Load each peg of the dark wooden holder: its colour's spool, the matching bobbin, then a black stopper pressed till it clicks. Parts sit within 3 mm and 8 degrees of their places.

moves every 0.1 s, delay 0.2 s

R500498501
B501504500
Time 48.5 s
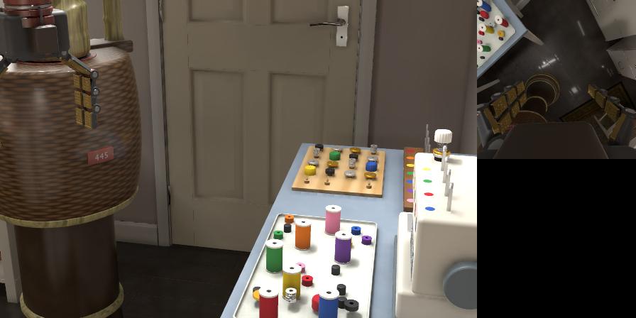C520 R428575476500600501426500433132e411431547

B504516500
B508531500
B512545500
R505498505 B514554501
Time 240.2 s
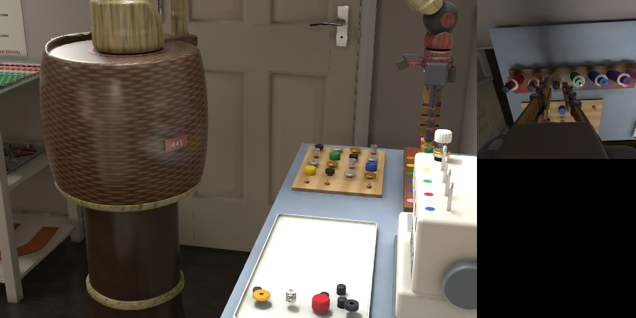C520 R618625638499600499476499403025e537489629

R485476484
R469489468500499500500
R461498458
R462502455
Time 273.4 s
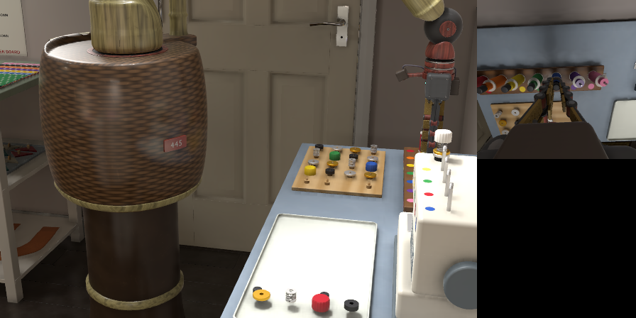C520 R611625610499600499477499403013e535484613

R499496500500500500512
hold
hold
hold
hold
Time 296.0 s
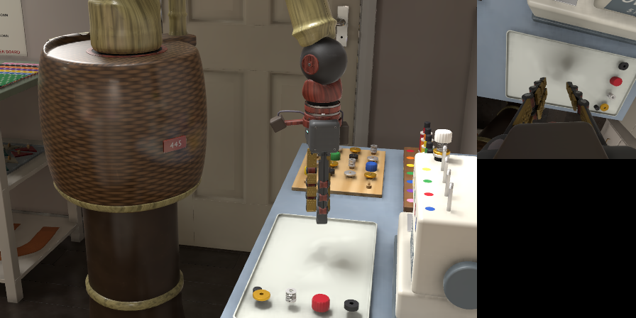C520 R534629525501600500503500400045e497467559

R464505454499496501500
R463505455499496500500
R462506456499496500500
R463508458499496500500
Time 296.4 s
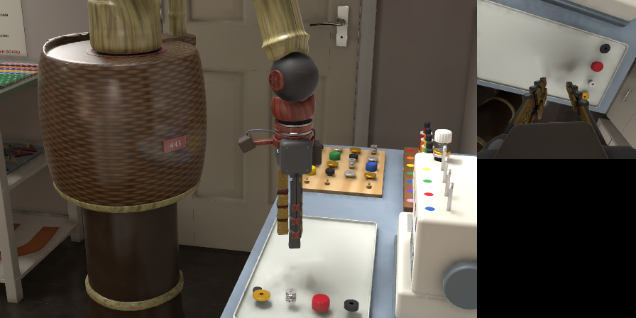C520 R519632507501600500508500400045e487470547

R469513466499496501500
R476516474499496501500
R486517486
R495514495
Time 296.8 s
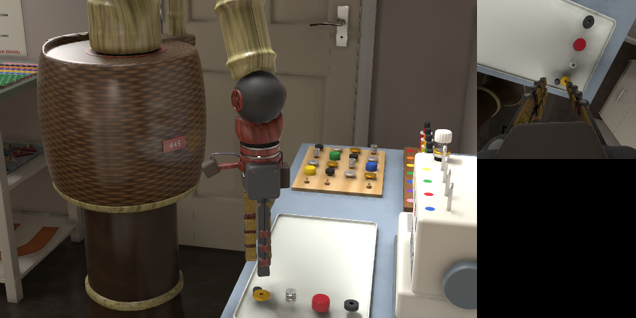C520 R506637492501600500514500401045e480477538

R499508501
hold
hold
hold
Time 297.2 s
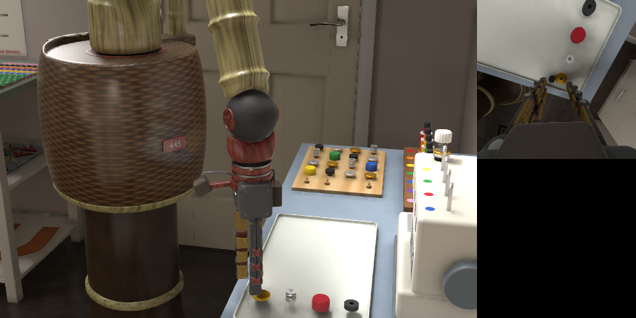C520 R505641491500600500515500401045e479480536

R500499501
R501499501
R501499502
hold
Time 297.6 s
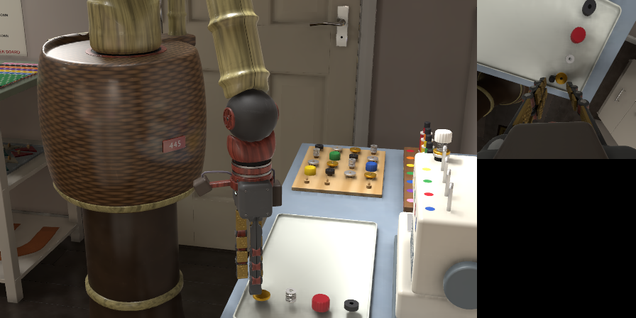C520 R505641491500600500515499401045e480480536

hold
hold
R501493495
R502490490
R502496488
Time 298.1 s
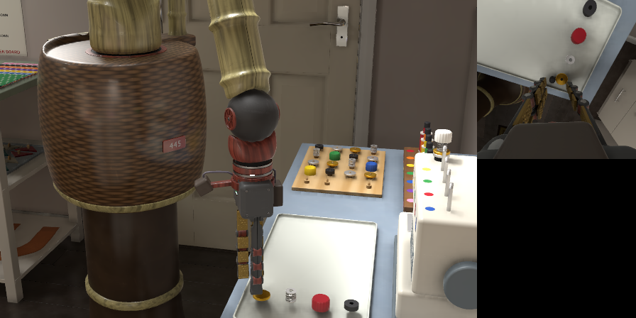C520 R505641491500600500515499401045e480480536

R500508492
R500513496
R500510499
R500504501500500499500
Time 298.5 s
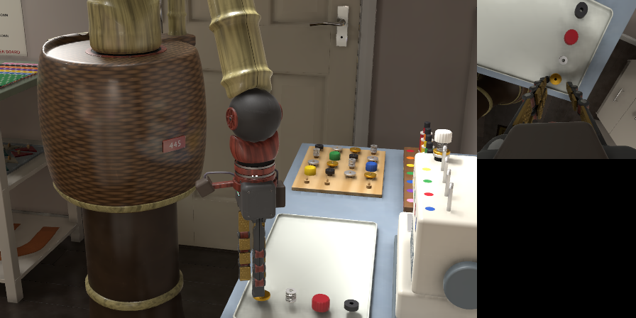C520 R506642487500600500515500401045e480483534

hold
hold
hold
hold
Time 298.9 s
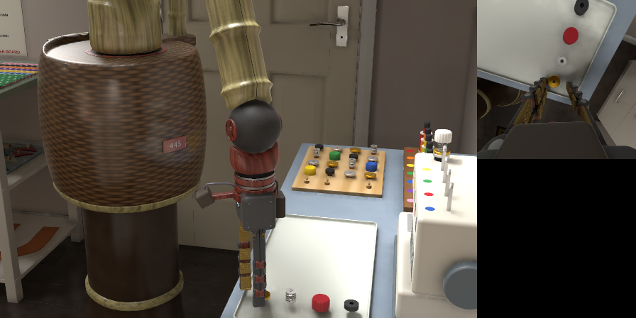C520 R506644486501600500515500401045e480484534

R500500501
hold
R499501501
hold
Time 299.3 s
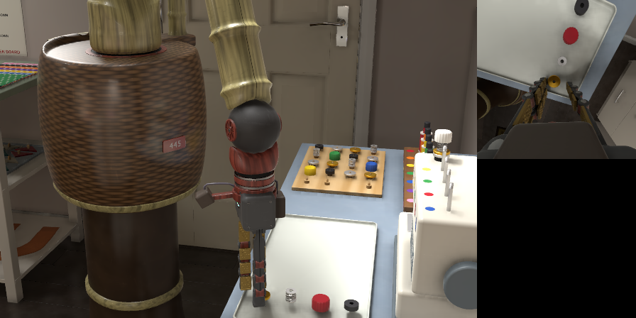C520 R506645486501600500515500401045e480485533

R499498501
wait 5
R500499501
R501499501
R503499502
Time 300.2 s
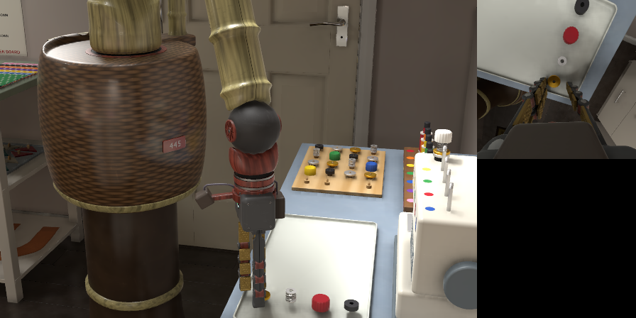C520 R506645486501600500515500401045e480485533

R505499502
R506499502
R506499502
R507499503
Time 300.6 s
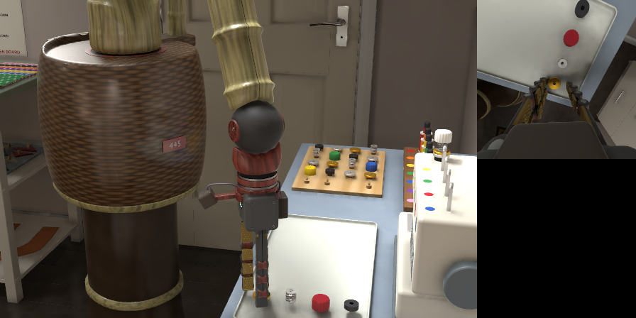C520 R508645487501600500515500401045e481485534

R507499503
R507499502
R507499502
R507499502
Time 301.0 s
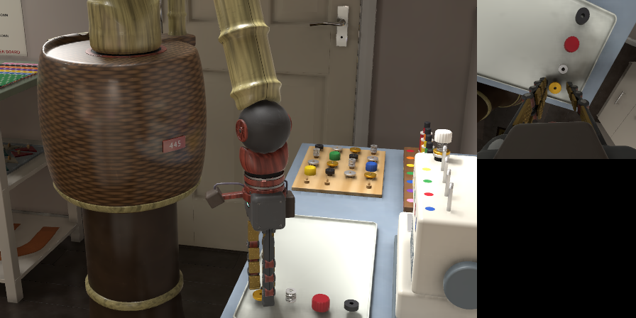C520 R511645487501600500515500401045e483485534

R507499502
R504497502
R501495501
R499489501
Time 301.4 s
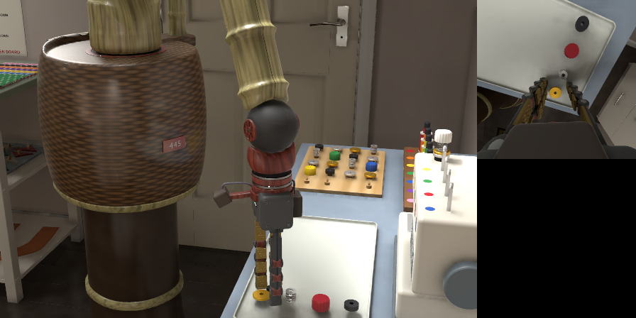C520 R513645488501600500515500401045e484486535

R499484501500500500487
R499484501
R499489501
R499494500
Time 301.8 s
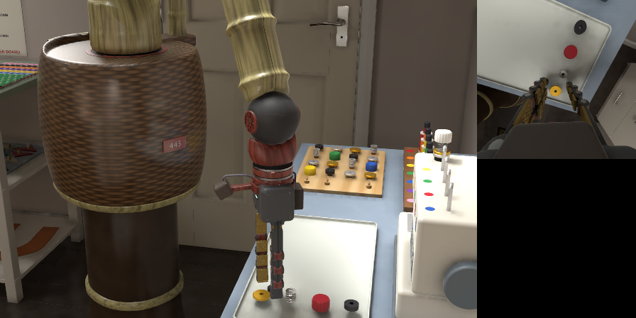C520 R513640488501600500515500401045e484482536

R500497500
hold
hold
hold
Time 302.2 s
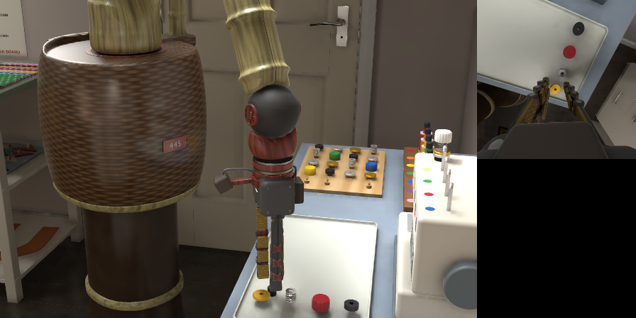C520 R513639488501600500515500401032e483481536

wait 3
R499498501
hold
hold
R499489500500500500496
R499478500
R499463500499498500500
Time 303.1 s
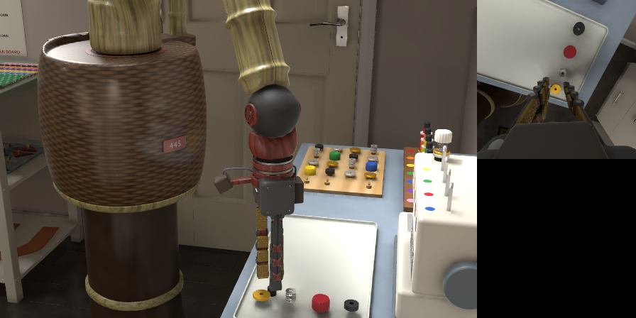C520 R513638488501600500515500401032e483480537

R499455503500495500500
R500449506500490500500
R500455510501487500500
R499486515501485501500
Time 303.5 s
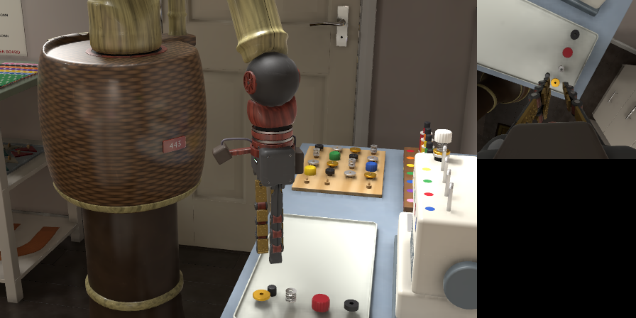C520 R513622489501600499522499402028e480467542

R499521517501485501500
R499545515501486501500
R500547507500488500500
R499540503
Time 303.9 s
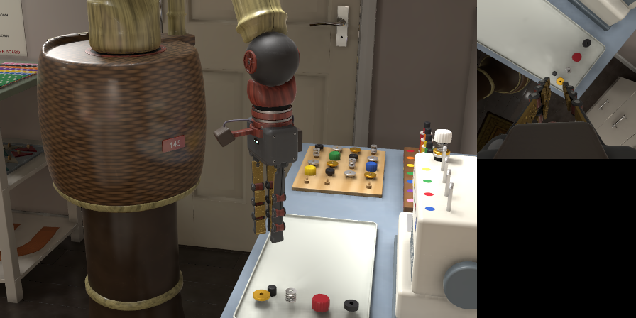C520 R513625494500600501541500409028e482469543

R498531502499497499500
R498521501
R498513501
R499505501
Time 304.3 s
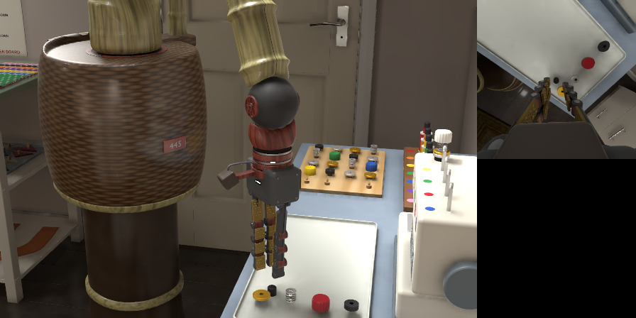C520 R513640495501600500547500412028e484479539

R500501501500500500500
hold
hold
R500505500
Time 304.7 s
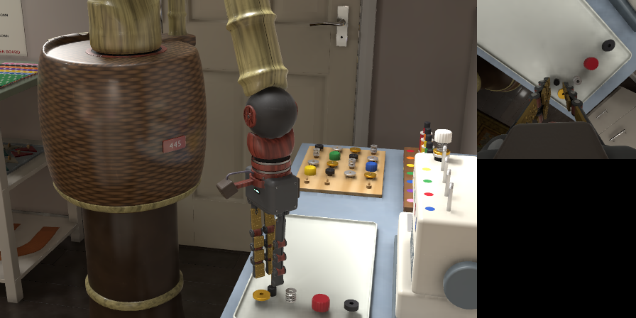C520 R513641495501600500547500412028e485481539

R500512501
R499514501
R499510500500500500487
R499505501
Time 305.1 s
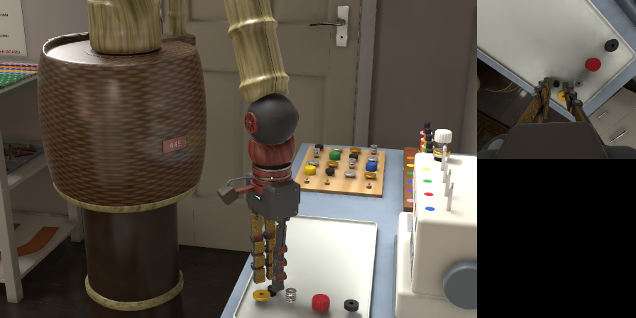C520 R513646495501600500547500412028e485484537

R500501501
R500499501
hold
R499499500500500500476
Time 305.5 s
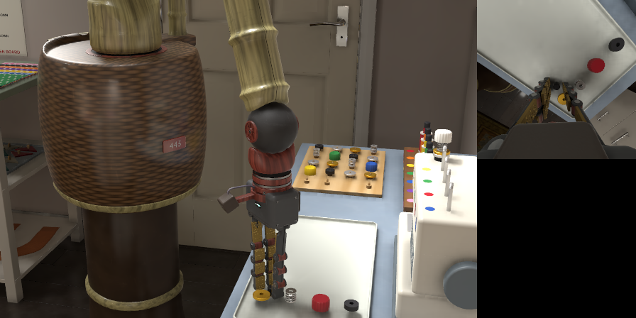C520 R513647495501600500547500412024e486486537

R499498500
hold
hold
hold
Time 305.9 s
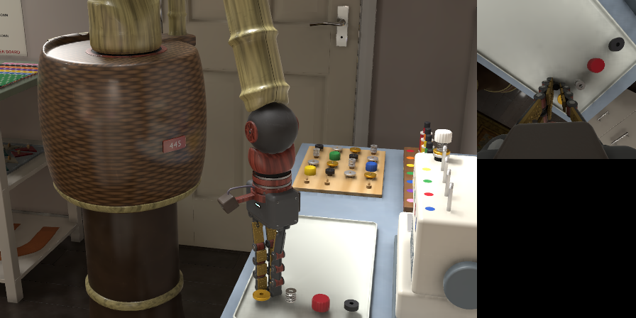C520 R513647495500600501547500412014e486486537

hold
hold
hold
R505496510500504500500
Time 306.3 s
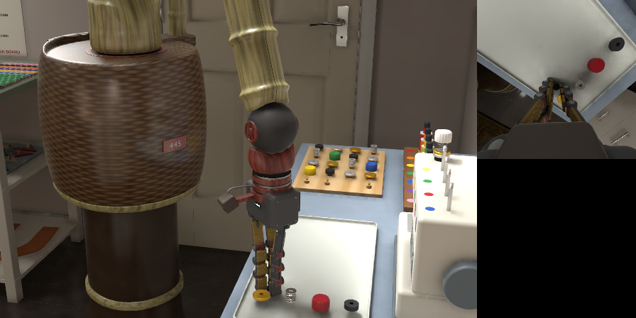C520 R513647495500600501547500412013e486486537

R512493521500507500500
R520489534499508500500
R525487544500508500500
R528486549500509500500
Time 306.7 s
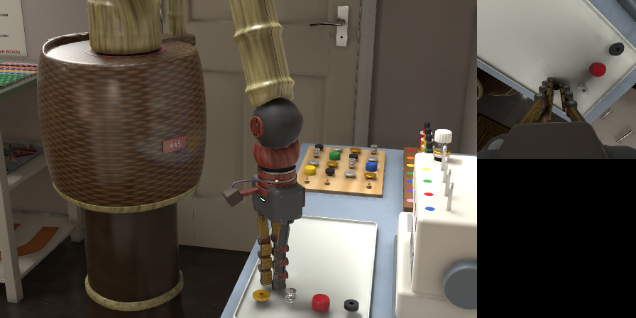C520 R517645502500600500540500409013e489483541

R528486550501509499500
R528486549501509499500
R528486548501508499500
R530486547501508500500
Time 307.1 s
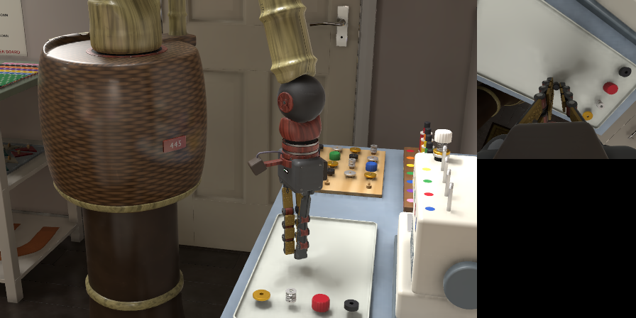C520 R529640522501600499529499404013e498476554

R532486547501509500500
R534485545501509500500
R535485544501508499500
R537485541501508499500
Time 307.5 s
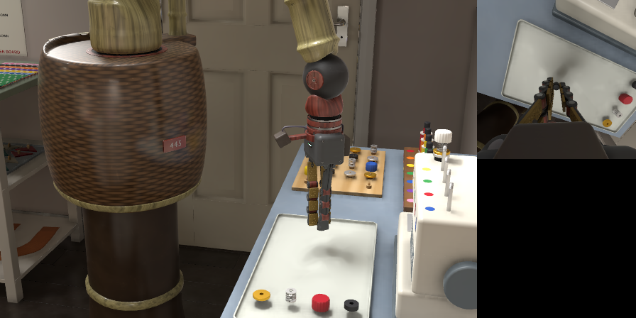C520 R542635541500600499517499401013e506471567

R539486540501509499500
R541486537501509500500
R543485535501509500500
R545485533501508499500
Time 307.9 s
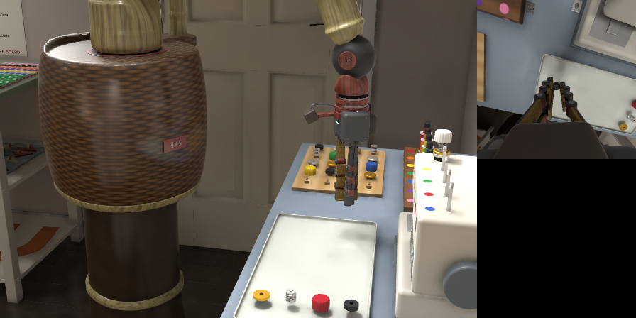C520 R558630557500600499505499400013e513469580

R547485531501508499500
R548485529501509499500
R549485527501509499500
R548486525501508499500
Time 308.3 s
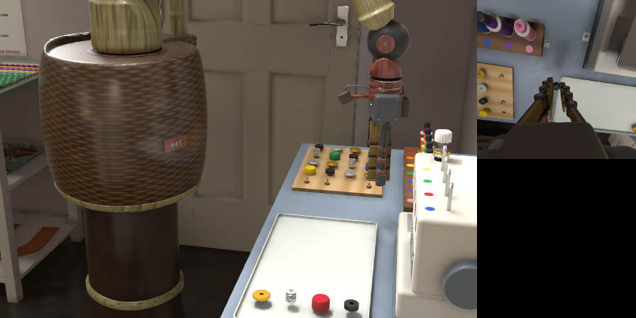C520 R578625569500600499493499400013e520470589

R548486523500508499500
R543489519500509499500
R536493515500508499500
R523500509501505499500
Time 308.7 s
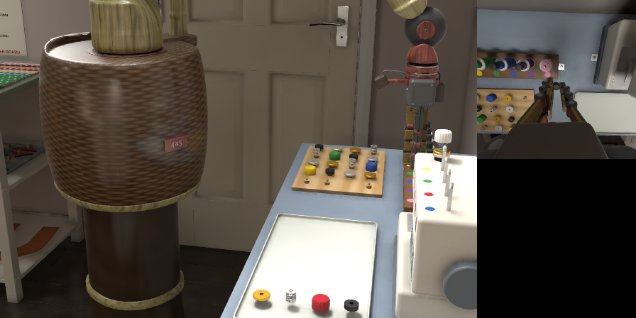C520 R598620579500600499480499402013e527474596

R512503504
R503504502
hold
hold
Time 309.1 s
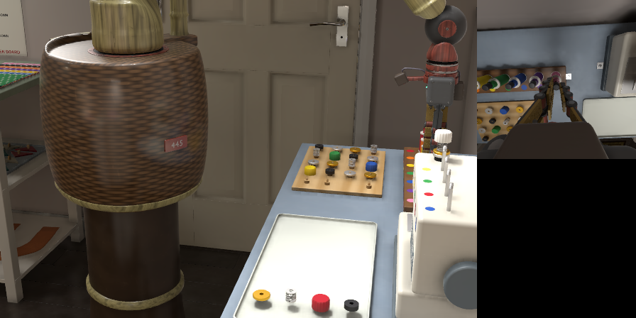C520 R605621581500600500476500403013e530478597

hold
hold
hold
R498497499
R498497499499500500500
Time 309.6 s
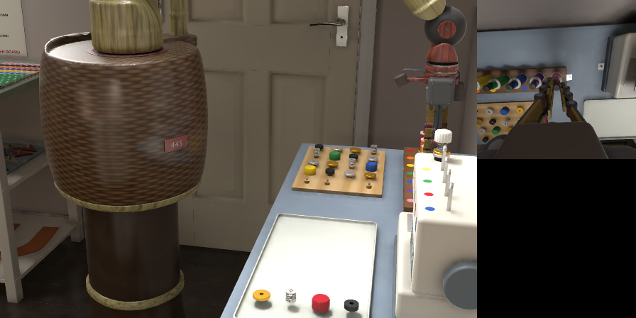C520 R605621581501600500476500403013e530479597

hold
hold
hold
R498500500
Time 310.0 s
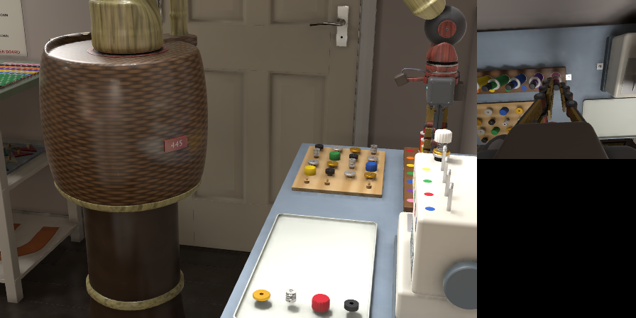C520 R605621581500600499476499403013e530478598

R498501500
R498502500
R499502501
R499503501
R498503500
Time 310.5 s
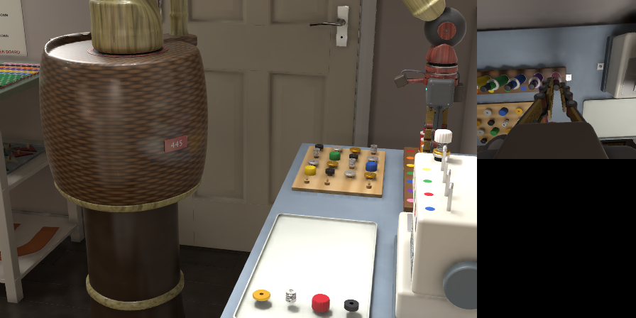C520 R605622581500600499476499403013e530479597

R498502500
R499502500
R499501500
hold
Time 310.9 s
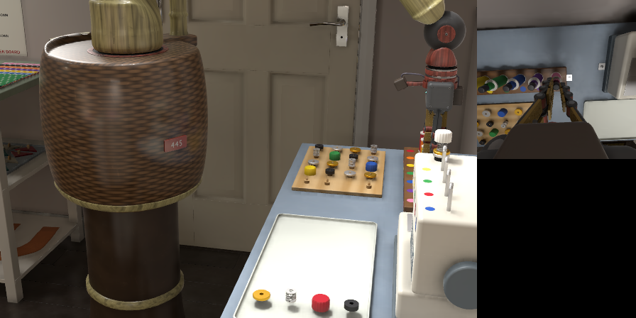C520 R605624581500600499476499403013e531481597

hold
hold
R498503500
R497508500
R495512500
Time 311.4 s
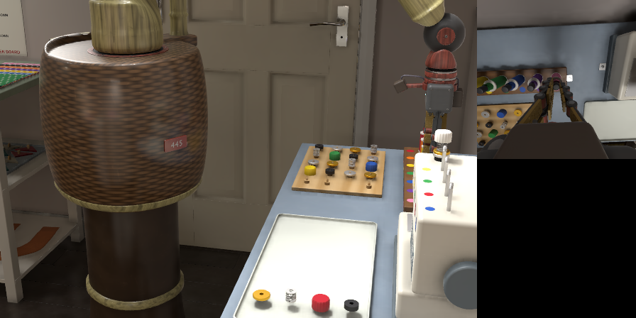C520 R605625581500600499476499403013e531481597

R494515501
R494517501
R494518501
R494519501
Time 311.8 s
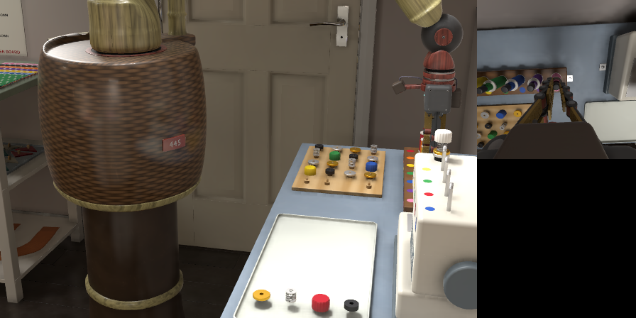C520 R604625582502600498476499403013e531482597

R494517501
R495512500
R497505500
R498500500
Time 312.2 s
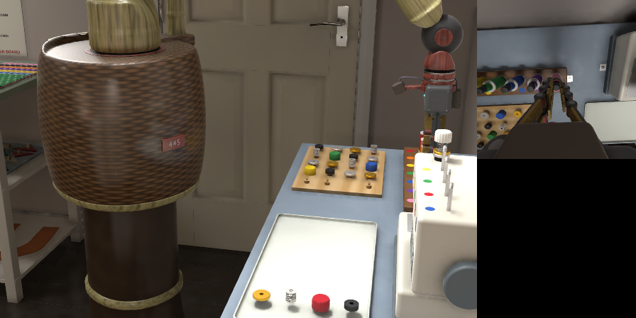C520 R605626582501600498476499403013e531482597

R499496499
R499495499
hold
hold
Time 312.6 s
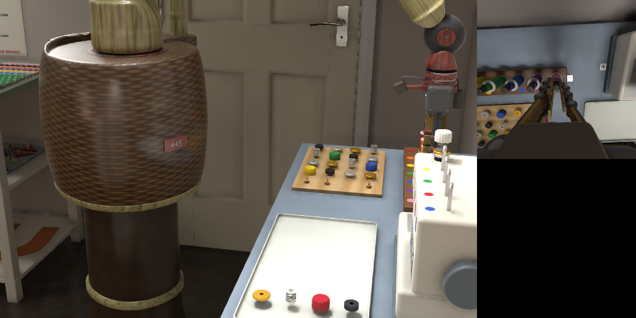C520 R605625581500600499476499403013e531482597

R497497500
hold
hold
hold
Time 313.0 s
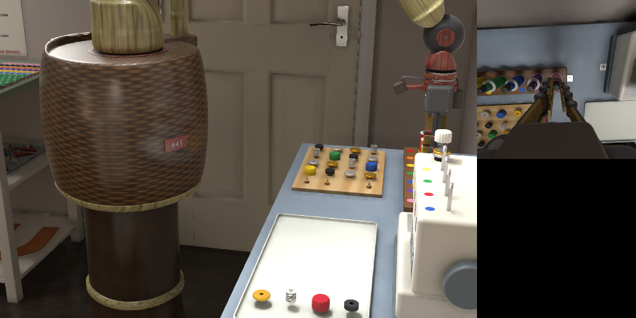C520 R605625582501600499476499403013e531481597

R497497500500500501512
hold
hold
hold
hold
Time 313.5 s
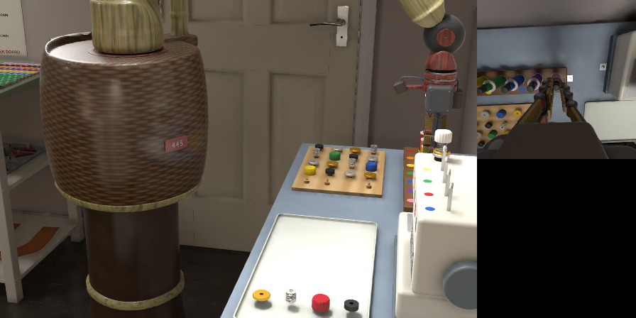C520 R604625581500600499476499403019e531481597

hold
hold
hold
hold
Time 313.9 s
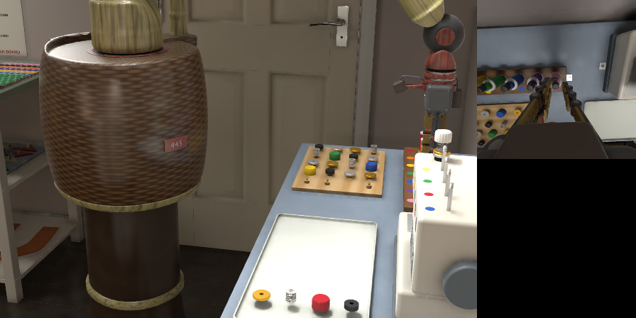C520 R604625581500600499476499403025e531481597

R493491501500500499525
R486484503
R475475505
R466471508
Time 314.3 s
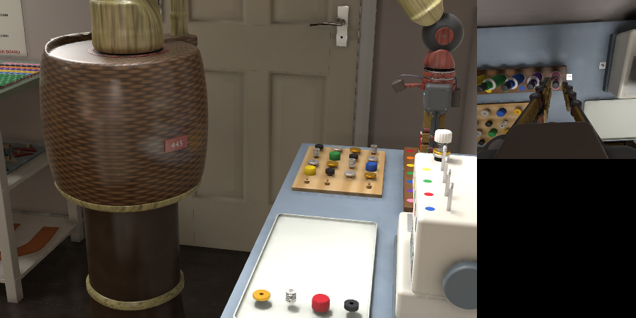C520 R602623582501600499476499403025e529477598

R463467509
R461467509
R462468508
R463471508
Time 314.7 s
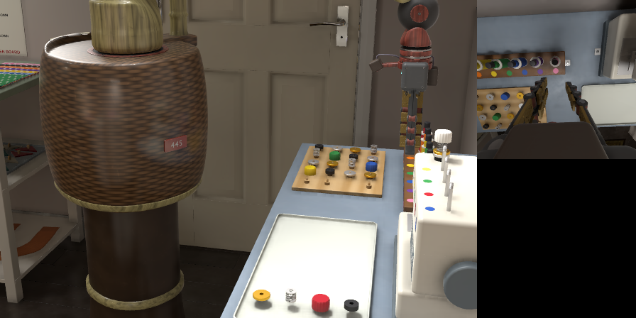C520 R588611585502600499476499403050e519462600

R468476507
R473482506
R483492504
R491500502
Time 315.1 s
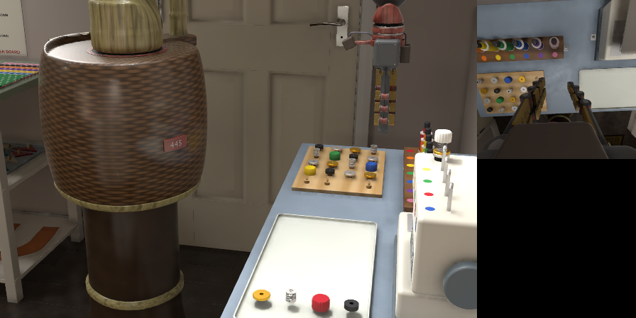C520 R575601588501600499476499403050e509451602

R495503501
hold
hold
hold
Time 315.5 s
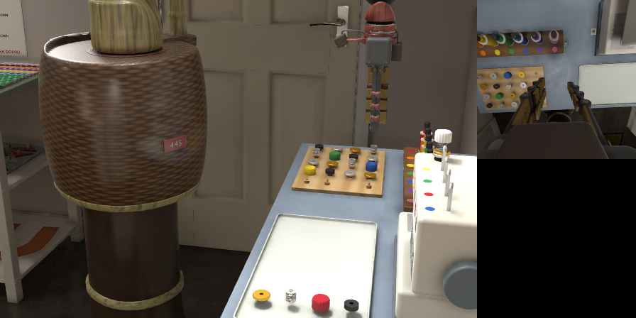C520 R573602589501600499476499403050e508450603

hold
hold
hold
hold
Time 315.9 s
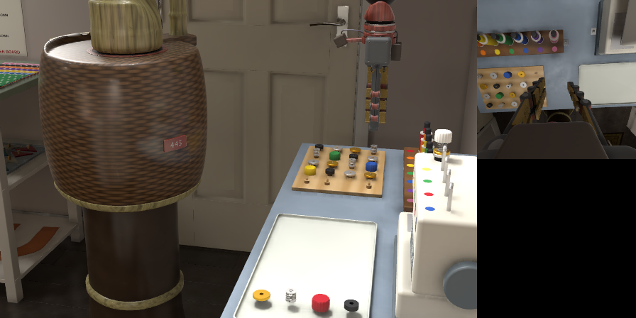C520 R573602589501600499476499403050e508450603

hold
hold
hold
hold
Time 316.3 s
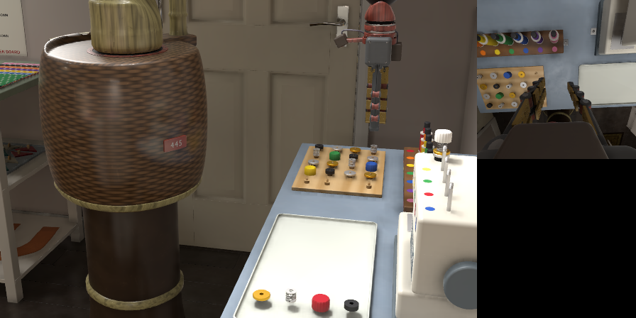C520 R573602589501600499476499403050e508450603

hold
hold
hold
hold
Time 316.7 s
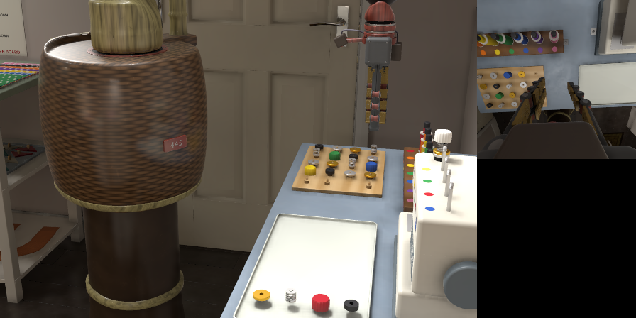C520 R573602589501600499476499403050e508450603

done
